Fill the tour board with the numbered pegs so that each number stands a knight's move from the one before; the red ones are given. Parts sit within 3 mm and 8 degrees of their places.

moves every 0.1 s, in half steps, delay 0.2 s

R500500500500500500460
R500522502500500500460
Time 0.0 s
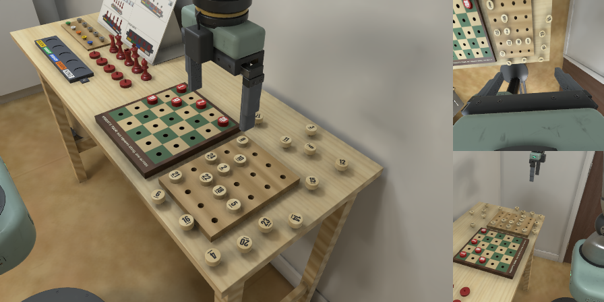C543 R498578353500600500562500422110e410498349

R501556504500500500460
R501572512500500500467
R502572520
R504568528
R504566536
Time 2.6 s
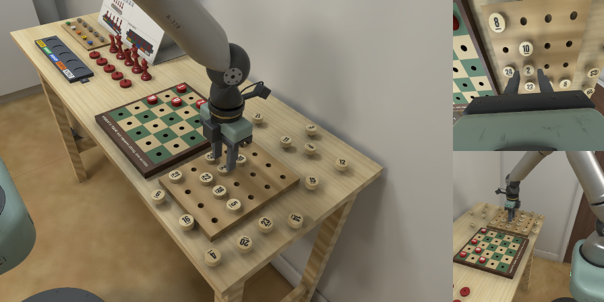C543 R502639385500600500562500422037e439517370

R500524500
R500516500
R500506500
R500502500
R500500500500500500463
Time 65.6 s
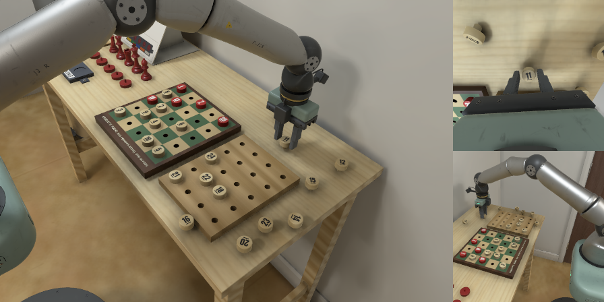C543 R540646412500600500569500428037e463552381

hold
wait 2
R500480500
R500462500
R494452499
R488454501500502500500
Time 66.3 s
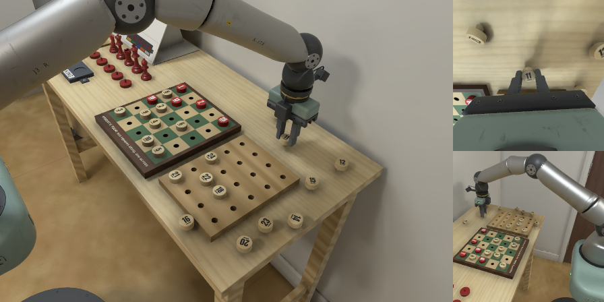C543 R540643412500600500569500428027e462551381

R469462500500504500500
R449474501500506500500
R429486503500508500500
R415496502500510502500e445436510
R408500501498510502500e442440508
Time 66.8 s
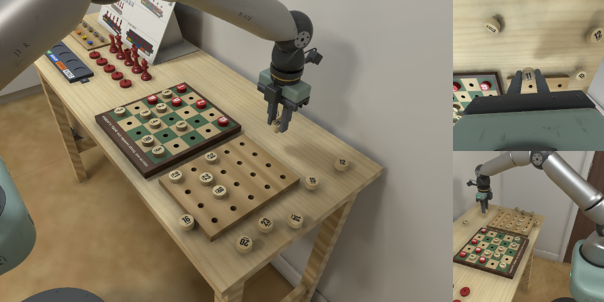C543 R531633412501600500566500425027e456539380

R406498501498510500500e443444502
R408500501500510500500e445450499
R409500503500510502500
R408502501500510502500
R410506501500508500500
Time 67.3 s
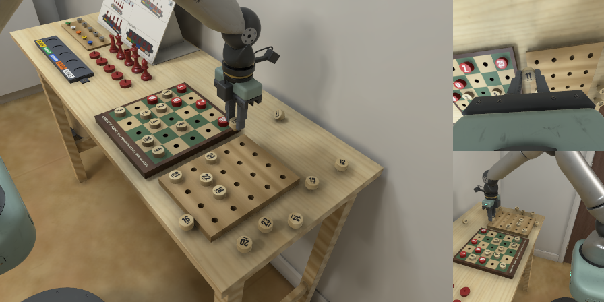C543 R506633412501600500558500419027e440523381

R423510502498508500500
R437514503498506502500
R457514501500504502500
R475510499
R490506500500502500500
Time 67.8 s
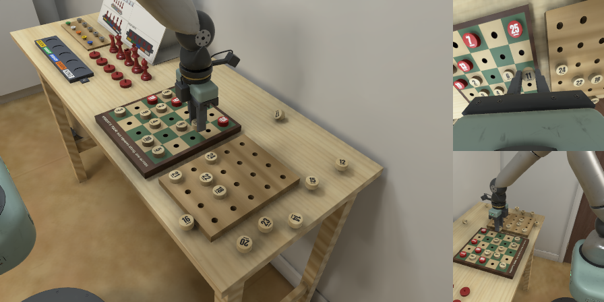C543 R485636413500600500552500415027e428514381

hold
hold
hold
R500514500
R500528502
R500530502
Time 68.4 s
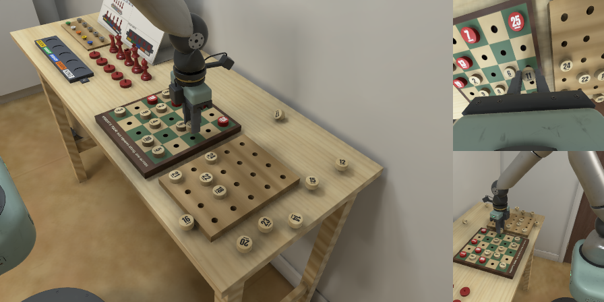C543 R483637413500600500551500414027e427514381

R500524500
R500520500
R500514500
R500508500
hold
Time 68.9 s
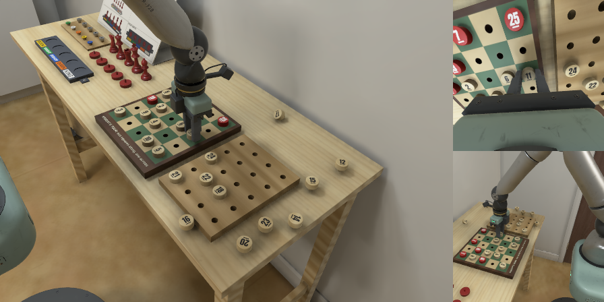C543 R483643413500600500551500414027e430517384

hold
R500502500500500500510
hold
hold
hold
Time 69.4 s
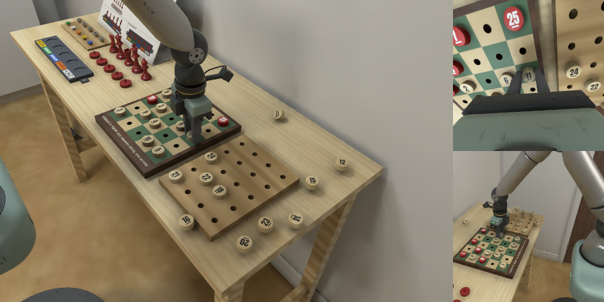C543 R483644413500600500551500414037e431518384

R500490500
R500476500
R504466499
R510466498
R523472495502500498500
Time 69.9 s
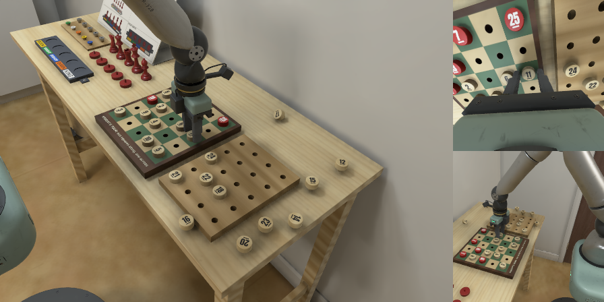C543 R483642413500600500551500414037e430516383

R545480491502502498500
R570488483501504496500
R590498479503504493500
R601500477503504493500
R603500476503506493500
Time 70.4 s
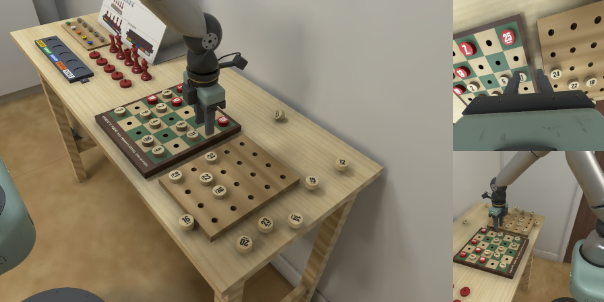C543 R493635411502600501550500413037e431516380

R603500476503506493500
R603500476505506493500
R605500476505504493500
R603500476503504493500
R604500478503506493500
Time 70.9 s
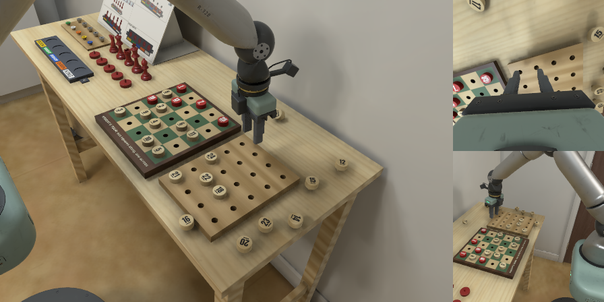C543 R521635404508600504545499411037e446526378

R604500478504506491500
R605500476504504491500
R603500476505504493500
R595506478505506493500
R580512483503504493500
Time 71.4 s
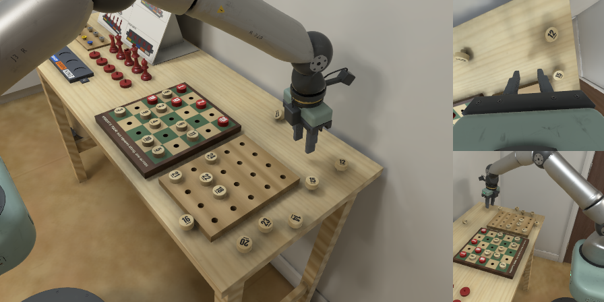C543 R550635397515599506541499409037e461542374

R561516487501502496500
R539516492502502498500
R520510496502502498500
hold
R502502500
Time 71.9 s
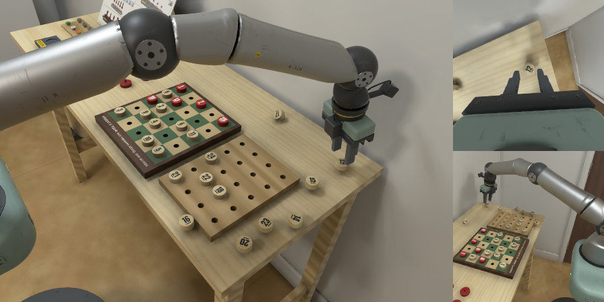C543 R570638393518598508538500408037e472564369

hold
hold
R498512502
R498524502
R498530502
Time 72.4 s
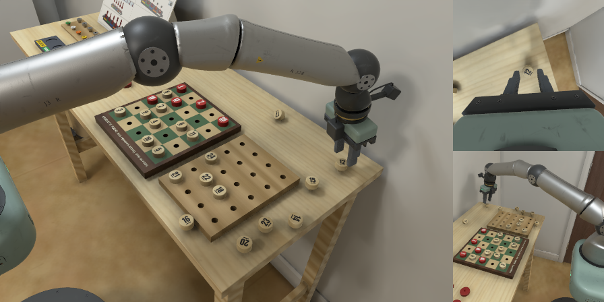C543 R571639392519598508538500407037e473565369

R500524500
R500516500
hold
hold
R500500500500500500463
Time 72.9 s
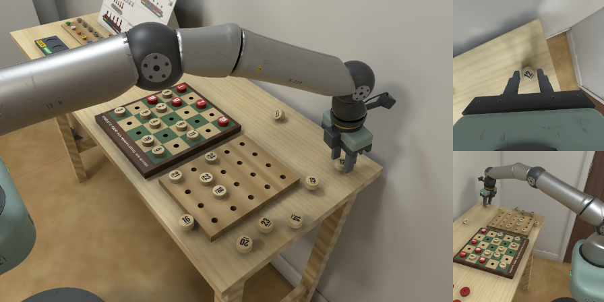C543 R571645393519598508538500407037e473568369

hold
hold
hold
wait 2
R500482500
R498462500
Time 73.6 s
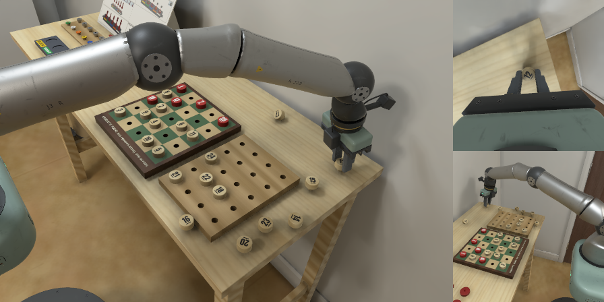C543 R571645393519598508538500407027e473568369

R495450503
R487452507500502500500
R471462516500508500500
R451474529500512500500
R429486542498518502500
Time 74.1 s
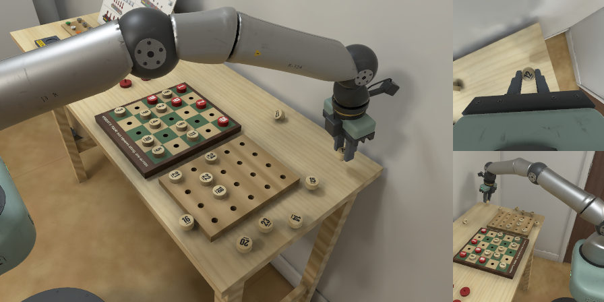C543 R569636394519598508537500407027e471561369

R414494549498522502500
R411498552498522502500
R411500552500522502500e437446550
R411502552500522500500e435452550
R409500554498522500500
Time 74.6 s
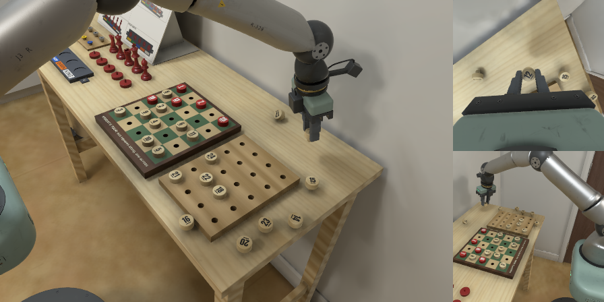C543 R550632405520598504521500402027e457541379

R409500552498522502500
R409500552500522500500
R409500554500522500500
R411500553500522500500
R411502552500524500500
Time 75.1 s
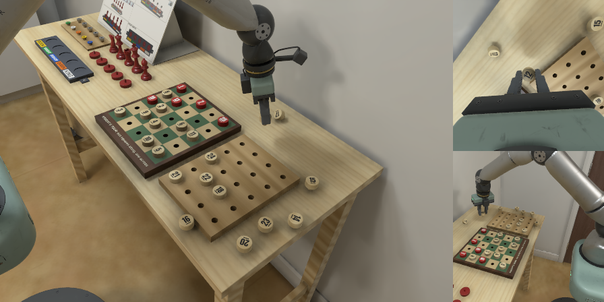C543 R524632420520598500499500400027e439530392

R411506552500522500500
R424510545500518500500
R440514535498516500500
R460514523498510500500
R476512513500506500500
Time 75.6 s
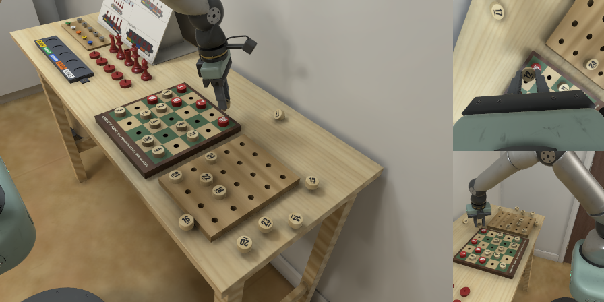C543 R500634434520598496478500402027e422525402

R489506506
R496502503
hold
hold
R500514500
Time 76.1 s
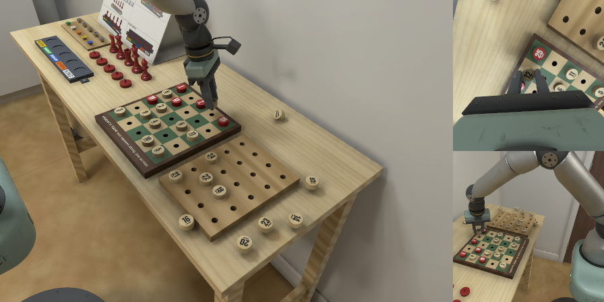C543 R494636437520598494473500404027e418526405

R500528502
R500530502
R500524500
R500520498
R502516500
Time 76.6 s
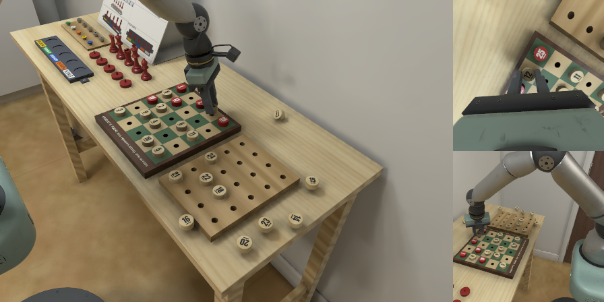C543 R494641438520598494473500404027e419528406

R500508500
R500502500
hold
hold
R500502500500500500510
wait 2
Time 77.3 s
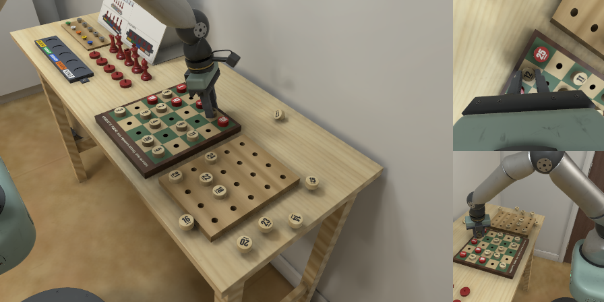C543 R494644438520598494473500404027e420530407

hold
R500490500
R500476500
R502466498
R505466493
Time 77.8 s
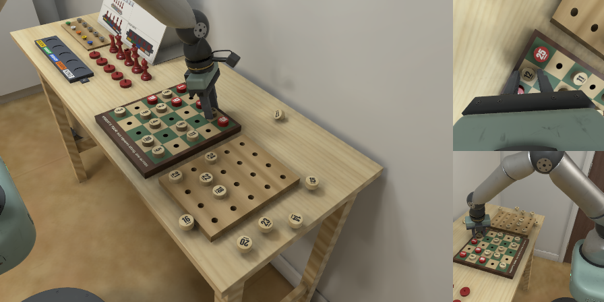C543 R494643438520598494473500404037e420530407

R512472479500498502500
R520484461501496504500
R531492442499494504500
R539498424499492504500
R543500413501492506500
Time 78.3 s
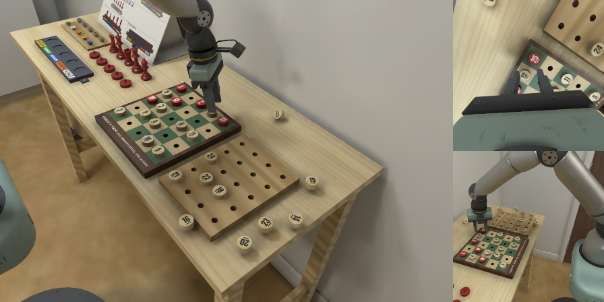C543 R497636433519598495474500403037e421525402

R545500411502492508500
R545500411499492506500
R547500410499492506500
R547500410501492506500
R545500413501492506500
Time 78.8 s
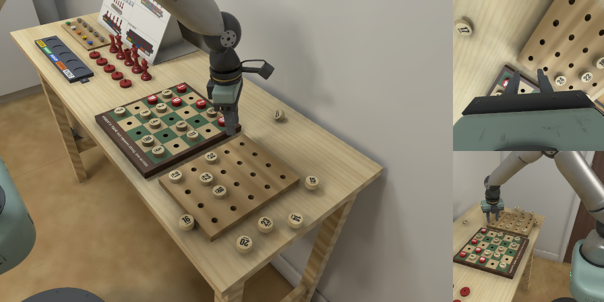C543 R508635410514599496482499402037e432522390

R545500413501492506500
R545500413501492506500
R547500410499492506500
R545500411499492506500
R545500411501492506500
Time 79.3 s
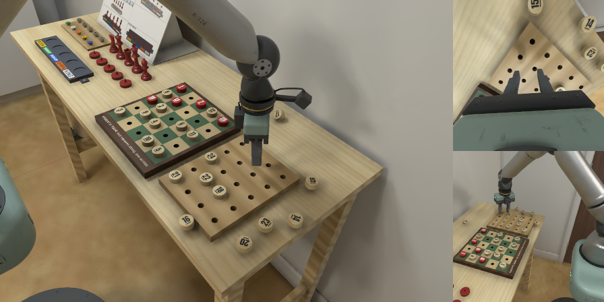C543 R521635385508600498490499401037e444523376

R547500410501492506500
R542506420501492506500
R535516433501494506500
R526518450501496504500
R516516468
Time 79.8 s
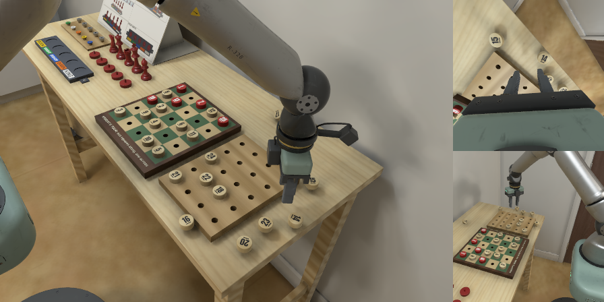C543 R533636360502600499498499400037e455529363

R507510484
R503506495
Re499504506
hold
hold
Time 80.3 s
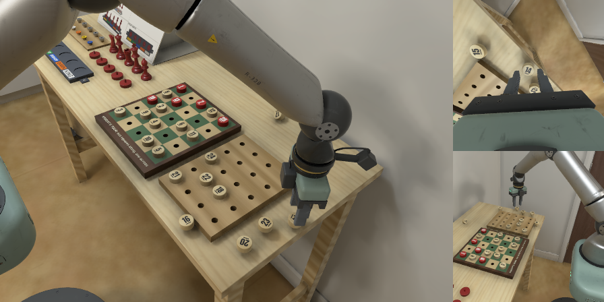C543 R537640352500600500500500400037e460534358

hold
R500512500
R500524500
R500528500
R500526500
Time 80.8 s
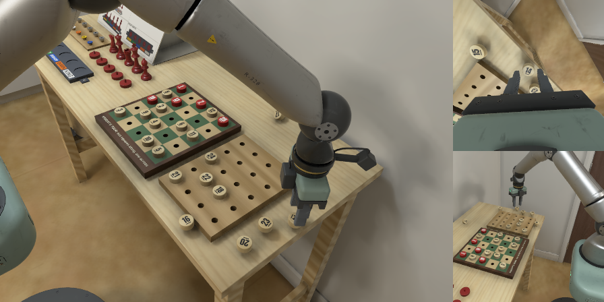C543 R537640353500600500500500400037e460535359

R500516500
R500506500
hold
hold
R500500500500498500463
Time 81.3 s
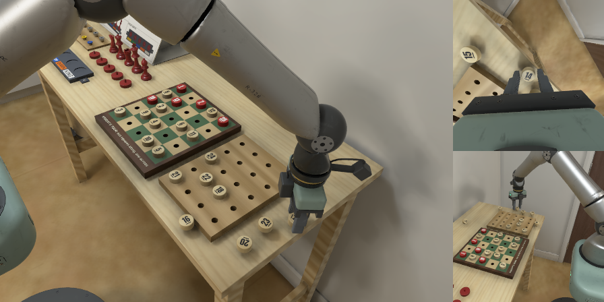C543 R537646352500600500500500400037e462537359

hold
hold
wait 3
R500480500
R500460500
R497452505
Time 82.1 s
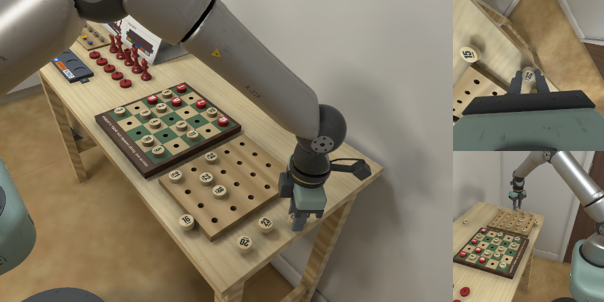C543 R537646353500600500501500400027e462537359

R490454510500498500500
R476462523500492500500
R459474537500486502500
R444488555500480502500
R432496565500476500500
